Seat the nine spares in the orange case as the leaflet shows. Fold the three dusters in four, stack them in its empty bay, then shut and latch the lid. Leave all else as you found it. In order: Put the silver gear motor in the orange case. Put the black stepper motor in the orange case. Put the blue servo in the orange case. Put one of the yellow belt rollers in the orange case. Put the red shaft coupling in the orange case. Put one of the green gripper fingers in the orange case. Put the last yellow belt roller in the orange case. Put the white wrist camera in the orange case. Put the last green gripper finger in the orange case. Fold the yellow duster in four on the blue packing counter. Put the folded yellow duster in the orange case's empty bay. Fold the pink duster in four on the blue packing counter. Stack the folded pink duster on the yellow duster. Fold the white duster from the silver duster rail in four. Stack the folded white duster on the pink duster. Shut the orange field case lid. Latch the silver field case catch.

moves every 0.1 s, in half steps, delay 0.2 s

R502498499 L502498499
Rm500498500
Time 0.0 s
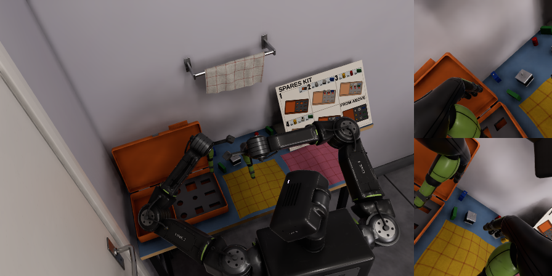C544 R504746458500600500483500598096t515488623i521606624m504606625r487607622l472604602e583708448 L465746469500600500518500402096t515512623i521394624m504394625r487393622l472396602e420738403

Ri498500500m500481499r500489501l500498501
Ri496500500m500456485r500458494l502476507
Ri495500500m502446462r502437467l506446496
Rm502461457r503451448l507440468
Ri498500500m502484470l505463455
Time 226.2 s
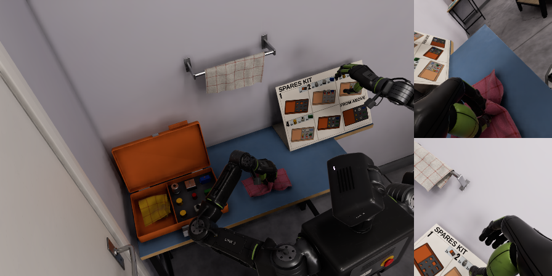C544 R600702506463571560463429560046t515516625i521577625m504577625r487578622l472580609e687729445 L521786465500600504406501466000t516461623i521446625m504446625r487450622l473448609e458760399

L497494499m500505498
L499484498
L499474498
L499466498m500505498
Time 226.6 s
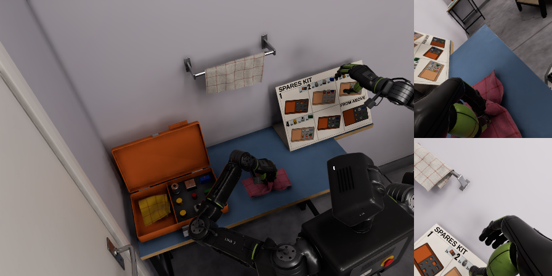C544 R600702507463571560463429560046t515516625i521577625m504577625r487578622l472580609e687729445 L521785465499600503406501466000t516461623i521446625m505447625r487451622l473450609e458760399

L500466500
L500466500
L498466501i499511496
L497462499
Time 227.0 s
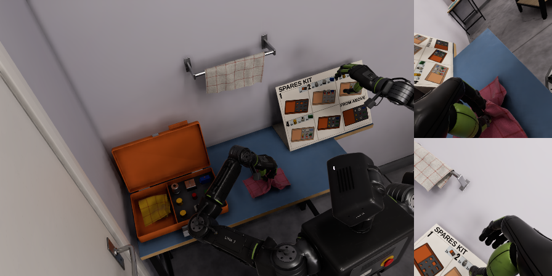C544 R600702507463571560463429560046t515516625i521577625m504577625r487578622l472580609e687729445 L521779465499600503406501466000t516461623i521446625m504447625r487451622l473450609e458757400

L499456498m500506498
L497450499t502484494r500501500l500501500e502470508
L496448500e501468506
L496446500t502483494
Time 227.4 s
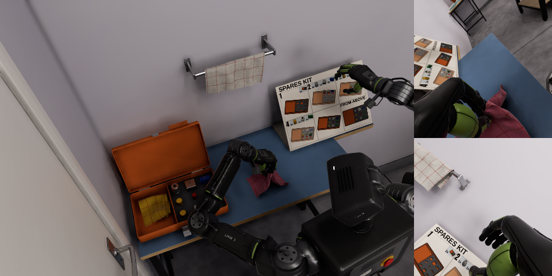C544 R600702507463571560463429560046t515516625i521577625m504577625r487578622l472580609e687729445 L521770465499600504406501466000t516461623i520447625m504447625r487452622l473450609e458753402

L497446499i500511496
L493446499500496500500m501506497
L488446499500490500500
L481446498500484500500t501482493i498512495
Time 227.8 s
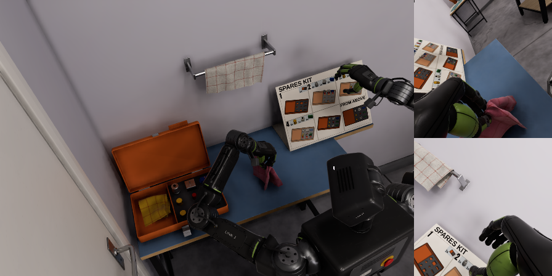C544 R600702507463571560463429560046t515516625i521577625m504577625r487578622l472580609e687729445 L521759465499600504406501466000t516461623i521447625m504448625r487452622l472451609e459746404

L473448495500478500500
L471448494500474500500
L470448496501474502500
L474454497501478502500
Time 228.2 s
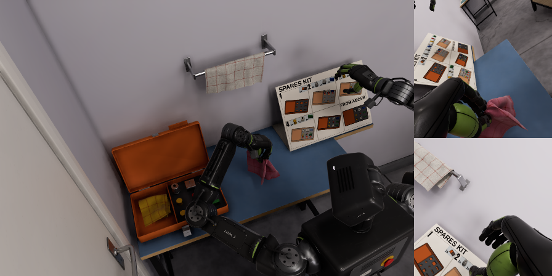C544 R600702507463571560463429560046t515516625i521577625m504577625r487578622l472580609e687729445 L516748465499600503411501454000t515461623i520447625m504448625r487452622l472451609e459740403

L480466496498482501500
L488478497
L495490498500496500500
hold
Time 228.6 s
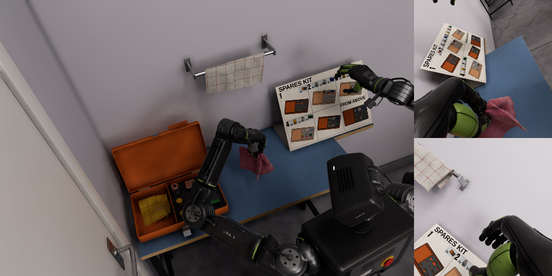C544 R600702506463571560463429560046t515516625i521577625m504577625r487578622l472580609e687729445 L512740464498600503419500441000t515461623i520447625m504448625r487452622l472451609e457734401

hold
hold
hold
hold
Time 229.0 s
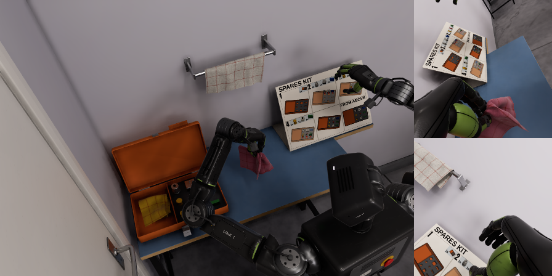C544 R600702507463571560463429560046t515516625i521577625m504577625r487578622l472580609e687729445 L511739464498600503420500440000t515461623i520447625m504448625r487452622l472451609e457734400

hold
hold
hold
hold
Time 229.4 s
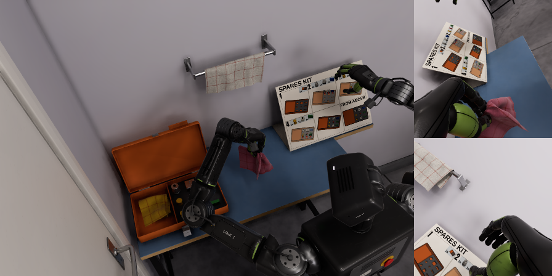C544 R600702507463571560463429560046t515516625i521577625m504577625r487578622l472580609e687729445 L511739464498600503420500440000t515461623i520447625m504448625r487452622l472451609e457734400

hold
hold
hold
hold
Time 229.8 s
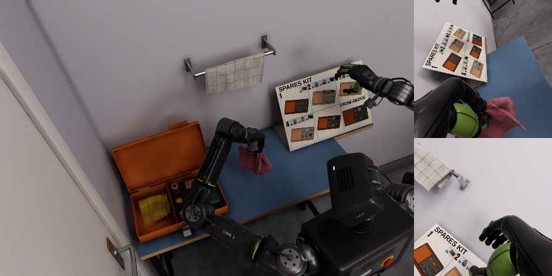C544 R600702507463571560463429560046t515516625i521577625m504577625r487578622l472580609e687729445 L511739464498600503420500440000t515461623i520447625m504448625r487452622l472451609e457734400

L480498496500494500500e491496486
Re502494495 L457496493502488499500e482496471
L433494489501480497500
L419494487501474497500
L412494486503472496500
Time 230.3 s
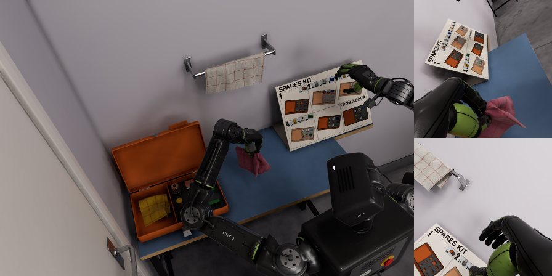C544 R600702507463571560463429560046t515516625i521577625m504577625r487578622l472580609e687728445 L507739464498600503423500437000t515461623i520447625m504448625r487452622l472451609e456733397

L410494487504472498500
L411494489502472499500
L411494489501472497500
L411496489501472497500
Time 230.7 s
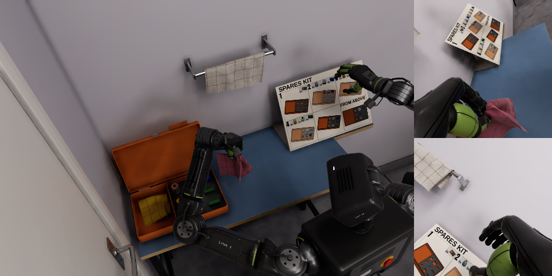C544 R600702506463571560463429560046t515516625i521577625m504577625r487578622l472580609e687728444 L492738462500600504435503424000t515461623i520447625m504448625r487452622l472451609e450735387

L412498490502472499500e487496462
L411498493503474501500
L411500493503474501500
L412504495503474501500
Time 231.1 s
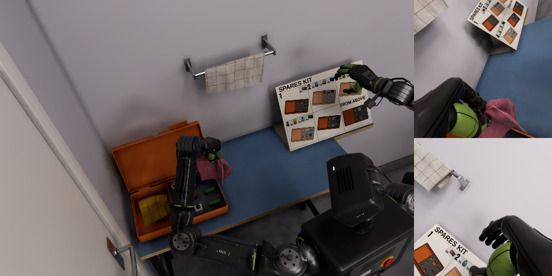C544 R600702506463571560463429560046t515516625i521577625m504577625r487578622l472580609e687728444 L470738459501600505454505411000t515461623i520447625m504447625r487452622l472451609e447736378

L412502495503474501500
L413500494503474501500
L412502495504474503500
L412502495504474503500
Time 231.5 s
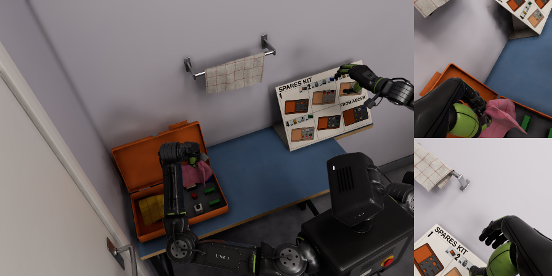C544 R600702506463571560463429560046t515516625i521577625m504577625r487578622l472580609e687728444 L451738458499600507472506404000t515461623i520447625m504447625r487452622l472451609e445736373

L413502494503474501500
L414502496504474500500
L419504496504476503500e500490496
L426510497504482503500
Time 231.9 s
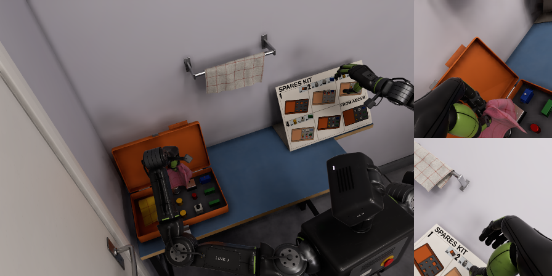C544 R600702506463571560463429560046t515516625i521577625m504577625r487578622l472580609e687728444 L434739457498600509489508401000t515461623i520447625m504447625r487452622l472451609e445736371

L432516496501486502500
L437520498501490502500
L437522498502490504500
L438520500502490504500
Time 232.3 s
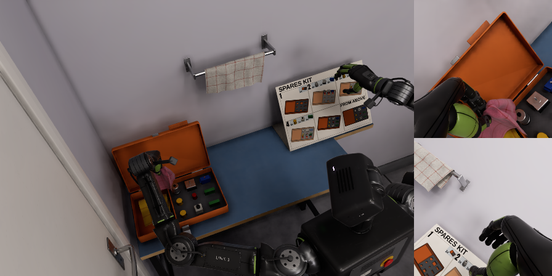C544 R600702506463571560463429560046t515516625i521577625m504577625r487578622l472580609e687728444 L415741456496599510506510401000t515461623i520447625m504447625r487452622l472451609e445735371

L442520498501492502500
L453514500501492502500
L467510500
L484504499
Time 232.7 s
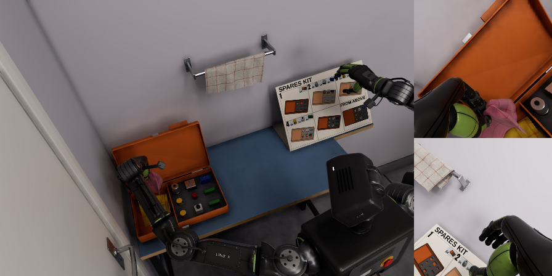C544 R600702506463571560463429560046t515516625i521577625m504577625r487578622l472580609e687728444 L402746456494599511512511401000t515461623i520447625m504447625r487452622l472451609e446735375

L495500498501498502500
hold
hold
hold
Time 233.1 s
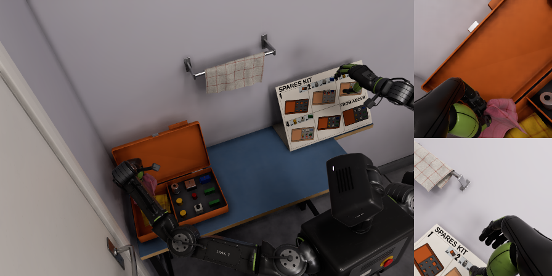C544 R600702506463571560463429560046t515516625i521577625m504577625r487578622l472580609e687728444 L397748456493599511515512402000t515461623i520447625m504447625r487452622l472451609e446734377

hold
L504496498
L504496500
hold
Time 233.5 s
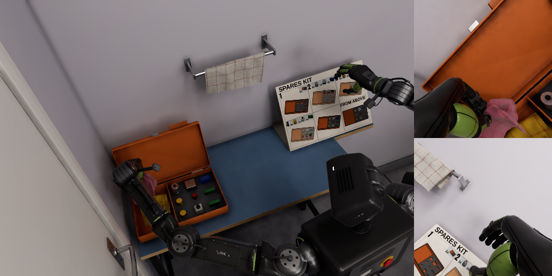C544 R600702506463571560463429560046t515516625i521577625m504577625r487578622l472580609e687728444 L397748456493599511515512402000t515461623i520447625m504447625r487452622l472451609e446735377

hold
hold
hold
hold
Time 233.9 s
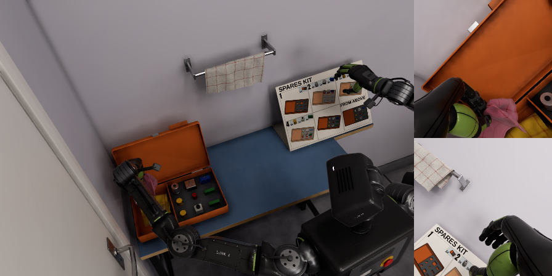C544 R600702506463571560463429560046t515516625i521577625m504577625r487578622l472580609e687728444 L397748456493599511515512402000t515461623i520447625m504447625r487452622l472451609e446735377

hold
L501506502502500499500
L501516506504500500500
L499528512504498500500
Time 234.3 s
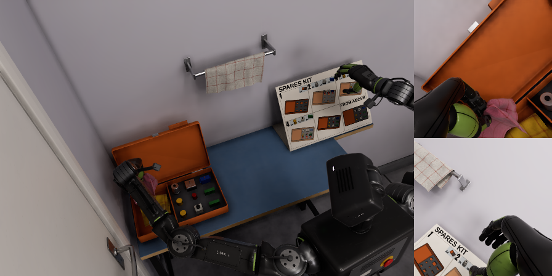C544 R600702506463571560463429560046t515516625i521577625m504577625r487578622l472580609e687728444 L397748456493599511515512402000t515461623i520447625m504447625r487452622l472451609e446735377

L497534517507498501500
L498538519507498501500
L499536516507498501500
L502524504504498500500
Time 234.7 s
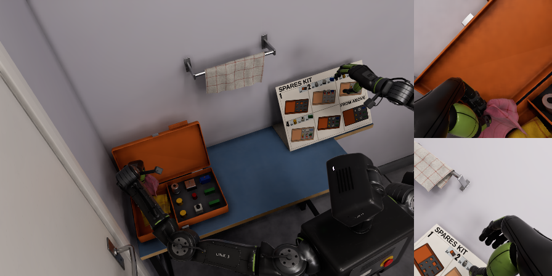C544 R600702506463571560463429560046t515516625i521577625m504577625r487578622l472580609e687728444 L397755460492599515516516403000t515461623i520447625m504447625r487452622l472451609e446739376

L507512488502498499500
L513506476
L514508469501498497500
L515510466501498497500e492506449
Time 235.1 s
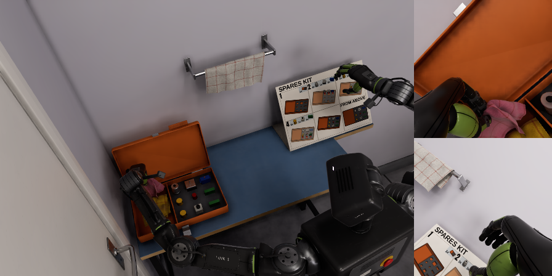C544 R600702506463571560463429560046t515516625i521577625m504577625r487578622l472580609e687728444 L397760461492598517517518403000t515461623i520447625m504447625r487452622l472451609e445743373

L515512466501498497500
L517514466501496497500
L516514468
L516514468502496499500
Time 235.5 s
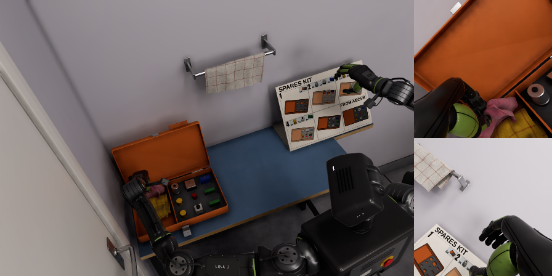C544 R600702506463571560463429560046t515516625i521577625m504577625r487578622l472580609e687728444 L400763453493598518519519404000t515461623i520447625m504447625r487452622l472451609e443745363

L516516468504496498500
L516516468
L517516470501498497500
L516518473501496497500
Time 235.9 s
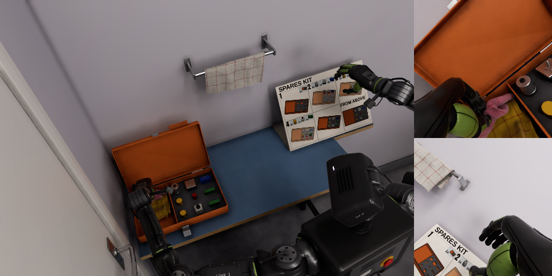C544 R600702506463571560463429560046t515516625i521577625m504577625r487578622l472580609e687728444 L404767446493598519522520405000t515461623i520447625m504447625r487452622l472451609e443747352

L513520476
L511520477500498500500
L512522479
L512524479501498502500
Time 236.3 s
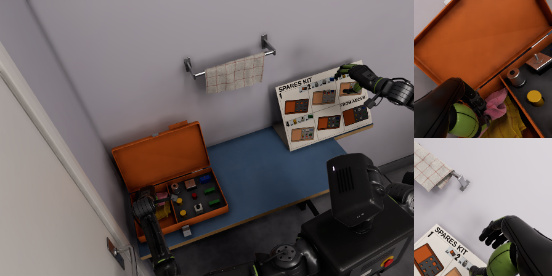C544 R600702506463571560463429560046t515516625i521577625m504577625r487578622l472580609e687728444 L407771441494598519525520405000t515461623i520447625m504447625r487452622l472451609e444747343

L512524479503498501500
L511522477502498499500
L512522479
L510518484500498500500
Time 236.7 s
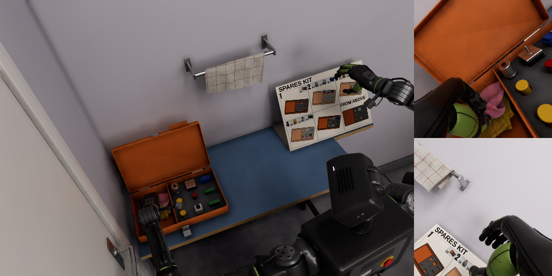C544 R600702506463571560463429560046t515516625i521577625m504577625r487578622l472580609e687728444 L409776436493598520526522406000t515461623i520447625m504447625r487452622l472451609e446746336

L508512489
L504506494
hold
hold
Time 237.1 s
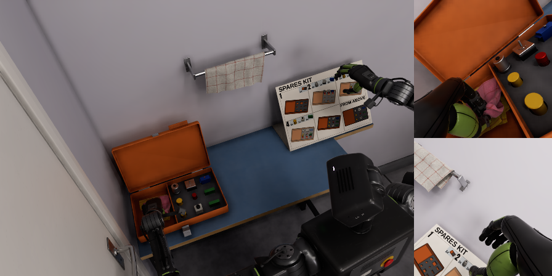C544 R600702506463571560463429560046t515516625i521577625m504577625r487578622l472580609e687728444 L411780433493598520527522406000t515461623i520447625m504447625r487452622l472451609e447744331

hold
hold
hold
L499498503
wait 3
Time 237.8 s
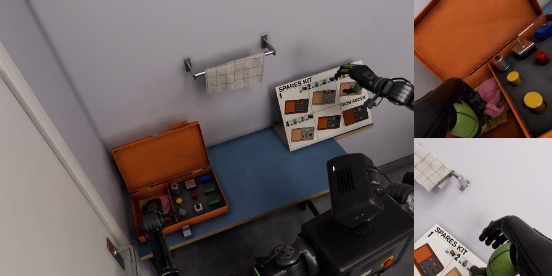C544 R600702506463571560463429560046t515516625i521577625m504577625r487578622l472580609e687728444 L411780433493598520527521406000t515461623i520447625m504447625r487452622l472451609e447744331

L502498499t502484494i500511496m500505497
L503498496t501494497i501502498m500498499r500492501l499494501
Lt500508500i501489500m500489499r500485500l499483501
Lt500514501i500486501m500486500r500483500l500481500
Lt500516502i500485501m500487501r501490499
Lt500509501i500492500r501491499l501493499
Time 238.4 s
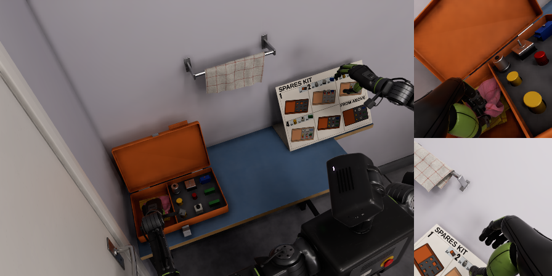C544 R600702506463571560463429560046t515516625i521577625m504577625r487578622l472580609e687728444 L411780433493598520527522406001t515461623i521446625m504445625r487448622l472447610e447744331

Lt500503500i500497499m500497500l500496500
Lr500496500l500498500
hold
hold
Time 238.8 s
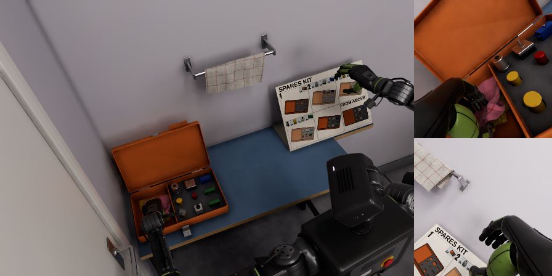C544 R600702506463571560463429560046t515516625i521577625m504577625r487578622l472580609e687728444 L411780433493598520527521406030t515476624i521430625m504431626r488431621l472429609e447744330

L501494497497500499500
L502490495495500498500
L503484492490500498500
L505478491486500498500
L504468494486500498500
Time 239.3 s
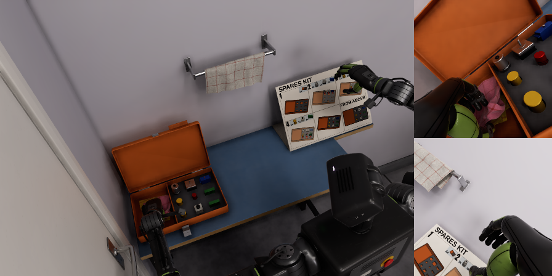C544 R600702506463571560463429560046t515516625i521577625m504577625r487578622l472580609e687728444 L411779432494598518527519406031t515476624i521430625m504430625r488430621l472428609e447744331

L504462498486502498500
L504458503488502499500
L504456509489502501500
L505452515491504500500
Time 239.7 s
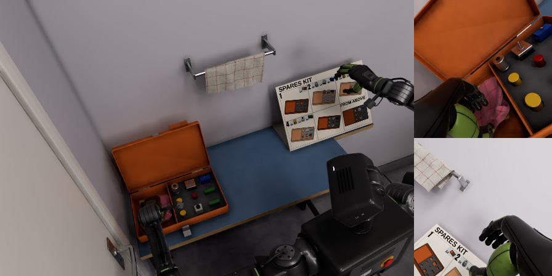C544 R600702506463571561463429560046t515516625i521577625m504577625r487578622l472580609e687728444 L412773430495600509527510404031t515476624i521430625m504430625r488430621l472428609e446745335

L509450520491504500500
L510450522494504501500
L508452523494506501500
L507458519
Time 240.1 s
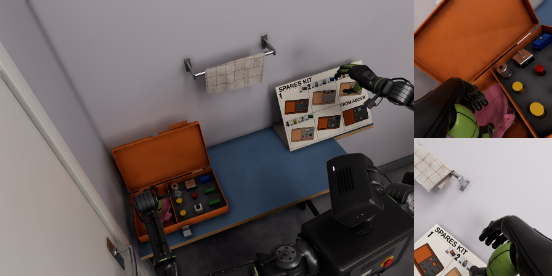C544 R600702506463571561463429560046t515516625i521577625m504577625r487578622l472580609e687728444 L413765432496600503525504403031t515476624i521430625m504430625r488430621l472428609e444745344

L506470513496502502500
L505484506
hold
L500498500
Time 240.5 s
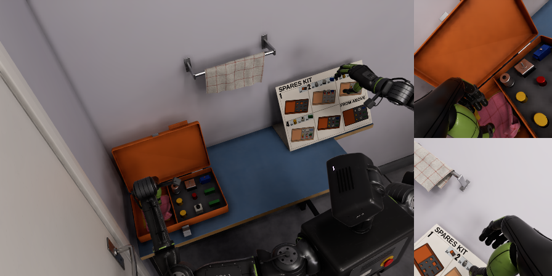C544 R600702506463571560463429560046t515516625i521577625m504577625r487578622l472580609e687728444 L415755436496600499522500402031t515476624i521430625m504430625r488430621l472428609e443744352

hold
L500500500t500495500i500504500m500505500r500505500l500505500
L496508502499500498500
L491518500496498497500i500504500m500505500r500505500l500505500
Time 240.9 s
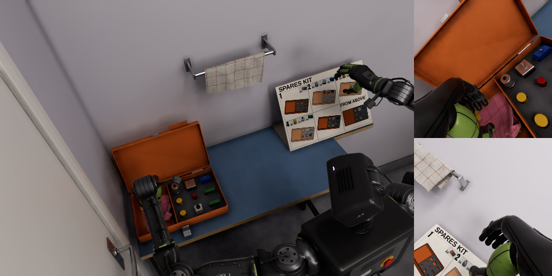C544 R600702506463571560463429560046t515516625i521577625m504577625r487578622l472580609e687728444 L415755436495600498522499402031t515476624i521430625m504430625r488430621l472428609e443743353

L486530502493496494500t500496500i500504500m500505500r500505500l500506500
L481540502490496493500i500504500m500505500r500505500l500506500e499502512
L479544503490496493500t500497500i500504500m500505500r500505500l501506500e500502513
L478542501490496493500t500497500i500504500m500505500r500505500l501505500e500504515
